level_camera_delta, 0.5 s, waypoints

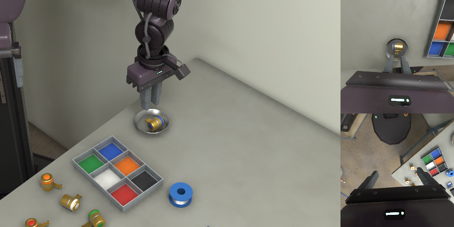R -306 737 838, 0 100 0, 98 0 21, 110. L 14 904 987, 0 100 0, -74 0 -67, 20. Camera 976, 5 69 72, 100 -7 0

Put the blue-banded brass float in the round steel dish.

R500500500 L522456464500501501500
